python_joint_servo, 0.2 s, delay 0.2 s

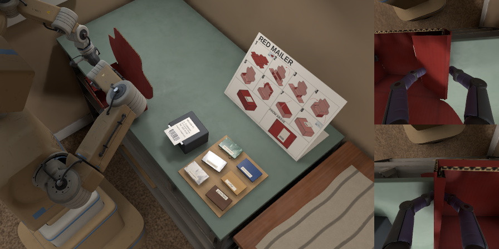R joints 105 -10 -112 81 -70 6 105, 408 -27 780, 15 -3 -99, 22 98 0, 3, tips 0 -9 145, 0 11 146. L joints 116 26 -121 98 -54 13 62, 458 186 828, 13 -17 -98, 21 97 -14, 45, tips 0 32 146, 0 -30 146. Torso joints 388. Base. Camera -8 -754 1985, 39 37 -84, 69 -73 0
right.servo_j([1.838, -0.182, -1.961, 1.418, -1.218, 0.112, 1.825])
right.gripper.move(0.003)
right.move_thumb(0.000, -0.009, 0.145)
right.move_index(0.000, 0.011, 0.146)
left.servo_j([2.027, 0.456, -2.117, 1.711, -0.948, 0.230, 1.076])
left.gripper.move(0.045)
left.move_thumb(0.000, 0.032, 0.146)
left.move_index(0.000, -0.030, 0.146)
torso.move(0.388)
base.move(0.000, 0.000, 0.000)

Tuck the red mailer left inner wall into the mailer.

right.servo_j([1.838, -0.181, -1.960, 1.420, -1.218, 0.112, 1.826])
right.gripper.move(0.000)
right.move_thumb(0.000, 0.006, 0.138)
right.move_index(0.000, -0.010, 0.135)
left.servo_j([2.023, 0.418, -2.125, 1.701, -0.970, 0.216, 1.092])
left.gripper.move(0.041)
left.move_thumb(0.000, 0.027, 0.146)
left.move_index(0.000, -0.027, 0.146)
base.move(0.000, 0.000, -0.001)
